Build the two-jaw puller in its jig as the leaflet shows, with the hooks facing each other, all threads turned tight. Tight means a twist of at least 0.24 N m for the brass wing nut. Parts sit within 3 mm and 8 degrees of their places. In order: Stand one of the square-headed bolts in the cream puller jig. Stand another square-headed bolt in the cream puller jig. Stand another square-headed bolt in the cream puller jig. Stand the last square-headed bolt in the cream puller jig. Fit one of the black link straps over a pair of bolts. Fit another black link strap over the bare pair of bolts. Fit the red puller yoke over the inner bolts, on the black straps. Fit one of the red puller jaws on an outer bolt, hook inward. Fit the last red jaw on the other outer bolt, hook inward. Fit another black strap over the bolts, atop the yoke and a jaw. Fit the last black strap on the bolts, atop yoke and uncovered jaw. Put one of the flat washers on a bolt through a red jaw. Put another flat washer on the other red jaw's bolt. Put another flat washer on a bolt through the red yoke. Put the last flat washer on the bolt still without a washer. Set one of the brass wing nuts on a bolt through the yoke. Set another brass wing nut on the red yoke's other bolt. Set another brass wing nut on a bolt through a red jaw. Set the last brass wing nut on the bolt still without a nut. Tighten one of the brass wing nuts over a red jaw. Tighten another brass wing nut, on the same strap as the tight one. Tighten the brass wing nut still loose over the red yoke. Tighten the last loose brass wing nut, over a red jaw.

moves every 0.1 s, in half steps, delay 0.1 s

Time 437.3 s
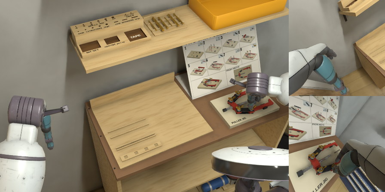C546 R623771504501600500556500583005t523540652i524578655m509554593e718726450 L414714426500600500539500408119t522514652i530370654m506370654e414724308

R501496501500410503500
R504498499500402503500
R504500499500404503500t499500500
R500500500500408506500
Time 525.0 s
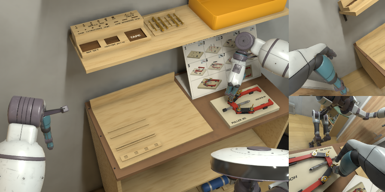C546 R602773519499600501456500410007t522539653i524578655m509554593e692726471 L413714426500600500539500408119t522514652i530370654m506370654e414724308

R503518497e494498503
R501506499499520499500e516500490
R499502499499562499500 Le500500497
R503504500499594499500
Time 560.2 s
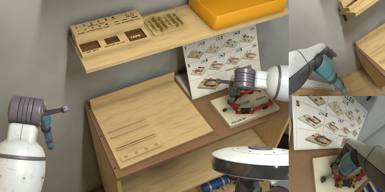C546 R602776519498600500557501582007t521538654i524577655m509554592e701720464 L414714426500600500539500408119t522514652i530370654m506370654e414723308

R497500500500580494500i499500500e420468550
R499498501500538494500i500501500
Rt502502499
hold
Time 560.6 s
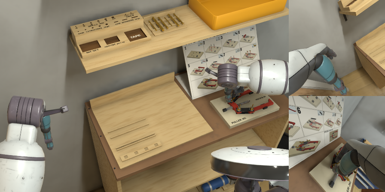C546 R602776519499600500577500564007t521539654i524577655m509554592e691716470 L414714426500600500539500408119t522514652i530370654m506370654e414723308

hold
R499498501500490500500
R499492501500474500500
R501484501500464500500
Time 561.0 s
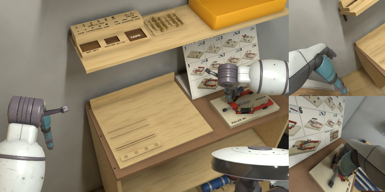C546 R602775519500600500570500571006t521539653i524577655m509554592e693716469 L414714426500600500539500408119t522514652i530370654m506370654e414723308

R503476500500462500500e533496476
R500480500500444503500t500501499e553502463
R500492500500414503500t499499500e580518442
R503500500500400503500e587530432
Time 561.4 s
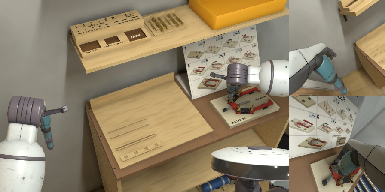C546 R602772519501600499523500597005t522540653i524577655m509554592e704717461 L413714426500600500539500408119t522514652i530370654m506370654e414723308

R504500499500400503500
R503500500500406503500
R501500501500412506500
R501500501500418506500e542520457 Le500502500
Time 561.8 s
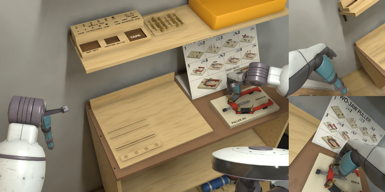C546 R602772519502600500456501590006t522539653i524577655m509554592e718724450 L414714426500600500539500408119t522514652i530370654m506370654e414723308

R503500500499420504500
R501500501499422504500
R501502501499426504500
R501502501497426503500
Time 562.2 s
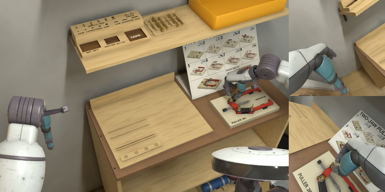C546 R602771519501600501414500552006t522539653i524577655m509554592e721726446 L414714426500600500539500408119t522514652i530370654m506370654e414724308

R500500500497426503500e484500518
R499500501497424503500
R499502501496420501500e460492539
R499502501496414501500
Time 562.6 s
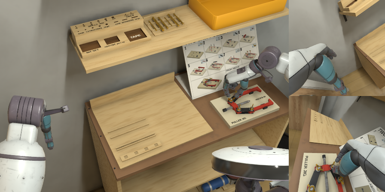C546 R602772519500600501400500496006t522539653i524577655m509554592e716726452 L414714426500600500539500408119t522514652i530370654m506370654e414723308

R497500500497406500500
R499502499496398499500e423494569
R499502499497392497500
R497498500497390497500e406494569
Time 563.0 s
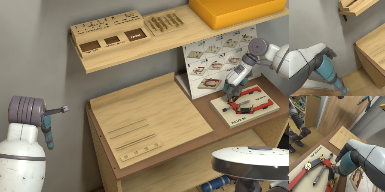C546 R602772519499600502431500428006t522539653i524577655m509554592e701725465 L414714426500600500539500408119t522514652i530370654m506370654e414724308

R497506500497410497500 Le501494496
R497518500497452497500
R499522499
R503520497
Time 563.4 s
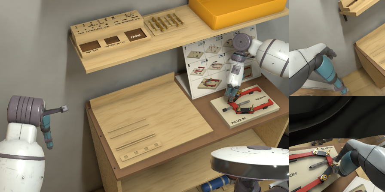C546 R602775519499600500457500410006t522539653i524577655m509554592e691725471 L414714426500600500539500408119t522514652i530370654m506370654e414723307

R500508500500522497500
R500504500500564497500
R501500499500596500500e579504446
R504498499501608501500 Le499504504
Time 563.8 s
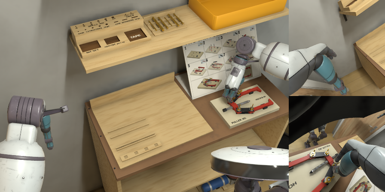C546 R602776519501600500425501434006t522539653i524577655m509554592e700726466 L413714426500600500539500408119t522514652i530370654m506370654e414723307

R504498499501608501500
R501500499500600503500i500499500e576506435
R500498500501590504500
R500498500503582503500t502500500i500498500
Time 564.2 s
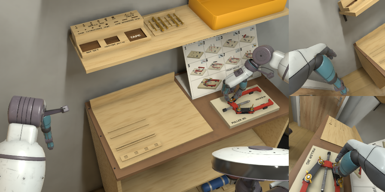C546 R602776519502600499400502502007t520538653i524578655m509554592e715727453 L414714426500600500539500408119t522514652i530370654m506370654e414723308

R501498499503578503500
R500498500503576503500e530498465
R500498500503574503500t503502500
R500498500503574500500
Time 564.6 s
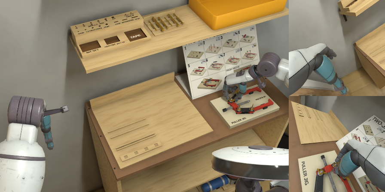C546 R602776519500600499416501555008t519537653i524577655m509554592e721727446 L414714426500600500539500408119t522514652i530370654m506370654e414723307

R500498500503574500500t504503500
R500498500503578500500i499499499
R500498500501580499500t506504499e480514525 Le500502500
R500498500501584499500i499498499e465520542 Le500500500
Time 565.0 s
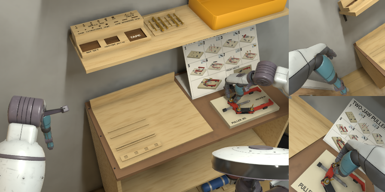C546 R602776519499600499466501594009t518537653i524578655m509554592e719728448 L414714426500600500539500408119t522514652i530370654m506370654e414723307

R499500501503592497500t507505499
R499498501503592497500t508505500
R500496500501562496500t509506500
Rt511507500i498498500
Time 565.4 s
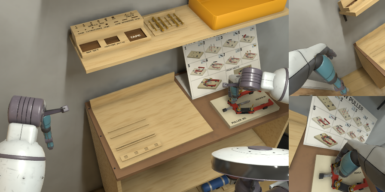C546 R602776519499600500516500599009t515536654i524578655m509554592e710728458 L413714426500600500539500408119t522514652i530370654m506370654e414723307

Rt513507499
R503498500t514508498
Rt515508498
R501496501500498500500t516508498
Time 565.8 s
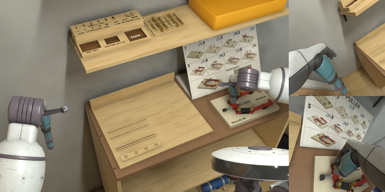C546 R602776519500600500515500599009t517537653i523578655m509554592e709728459 L414714426500600500539500408119t522514652i530370654m506370654e414723307

R501490501500482500500t516509498i499497498
R500482500500470500500t516510498
R500468500500466500500
R507464507501464501500t512511497
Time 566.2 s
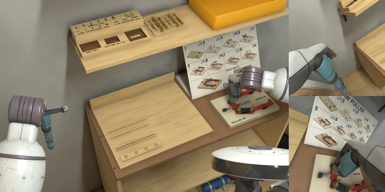C546 R602771519500600500492500600002t531543652i524576654m509554592e713729455 L414714426500600500539500408119t522514652i530370654m506370654e414723307

R524480527501462501500t504507498i499500500e537500464
R542498543499462501500t492496501i500501501
R552502550499462501500t489494502i500502501
R545502543499454501500t491494502
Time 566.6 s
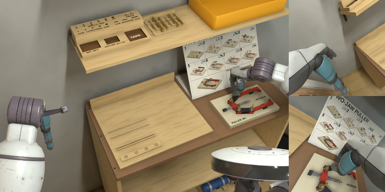C546 R609770527501600500468500595003t526542652i524577655m509554592e720730448 L414714426500600500539500408119t522514652i530370654m506370654e414723307

R525500523500440503500t495497501
R507502507500428503500
R500500500500422503500t499499500
R500500500499424501500e494498508
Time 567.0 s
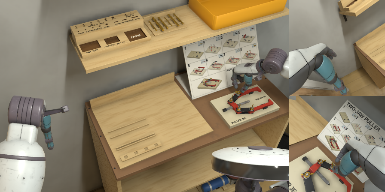C546 R613770529501600500421500562006t522539653i524577655m509554592e722732445 L414714426500600500539500408119t522514652i530370654m506370654e414723307

R501502501499424501500
R499500501499422501500
R499504501499418501500
R499502501497412500500e451498553
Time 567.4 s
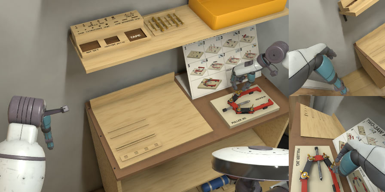C546 R613770530500600502401500515007t522539653i524577655m509554592e717732451 L414714426500600500539500408119t522514652i530370654m506370654e414723307

R499502499497406500500
R497498500497400500500
R497500500496396499500e411498575
R497502500497396497500
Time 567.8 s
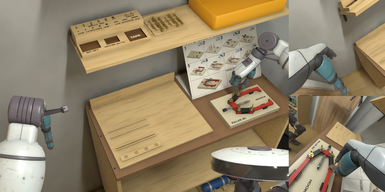C546 R613770530499600501416500445007t522539653i524577655m509554592e703732464 L414714426500600500539500408119t522514652i530370654m506370654e414723308

R497500500497396497500e409492561
R497508497497420497500 Le500498500
R497520497499460496500e461500526
R501528499
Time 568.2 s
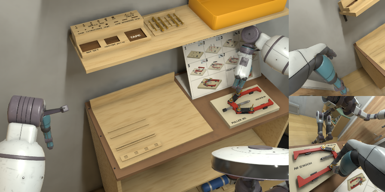C546 R612773529499600501458500409007t522539653i524577655m509554592e690732473 L413714426500600500539500408119t522514652i530370654m506370654e414724308

R501514501
R501508499499524499500
R500504497499566499500e550502468
R501500499500596500500
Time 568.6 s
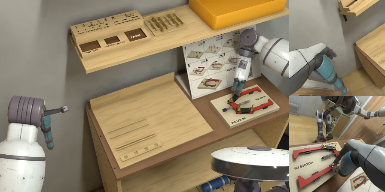C546 R612775530501600500432501427007t521539653i524577655m509554592e694733470 L413714426500600500539500408119t522514652i530370654m506370654e414724308

R503498500501606501500
R503500500501606501500e589500428
R501500499501604501500
R501498499503600503500
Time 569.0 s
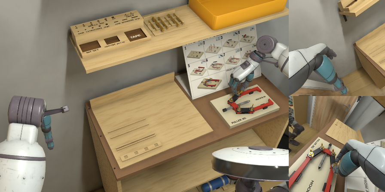C546 R613775530502600499400502495007t521539653i524578655m509554592e711732457 L414714426500600500539500408119t522514652i530370654m506370654e414723307

R501498499503590503500i499499500
R501498499503582503500e546494450
R499500499503578503500t501501500
R499498499503578503500
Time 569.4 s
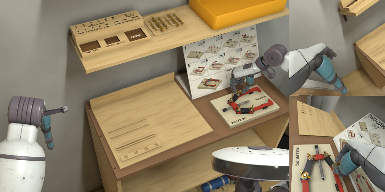C546 R613775530501600499415501553007t521538653i523577655m509554592e721732447 L414714426500600500539500408119t522514652i530370654m506370654e414723307

R499500499504576501500
R499500499503576500500t502501500
R499498499503576500500i500499500e497490506
R497498500503578500500
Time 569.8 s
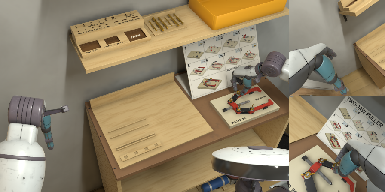C546 R613775529500600499451501587007t521538653i523577655m509554592e722731445 L414714426500600500539500408119t522514652i530370654m506370654e414723307

R497498500501586499500t502502500
R497500500501594499500
R497500500501602496500
R497500500501606496500t502502499
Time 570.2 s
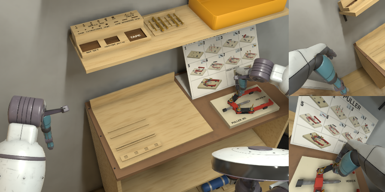C546 R613775529498600499527501596007t521539654i523577655m509554592e714730454 L414714426500600500539500408119t522514652i530370654m506370654e414723308

R496500501501606496500
R496498501500602494500e407480573
R497498500500568494500i500501500
R497498500500528494500
